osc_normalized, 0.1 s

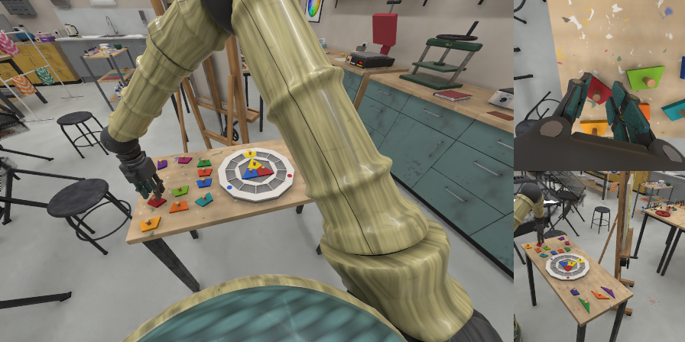R 662 186 850, 0 0 -100, -37 -93 0, 36. Base. Head -21 43. Camera 127 -30 1348, 68 -26 -68, -36 -93 0

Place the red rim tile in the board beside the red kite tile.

[0.002, -0.001, -0.029, 0.000, 0.000, 0.000, 0.36, 0.000, 0.000, 0.000, 0.000, 0.000]
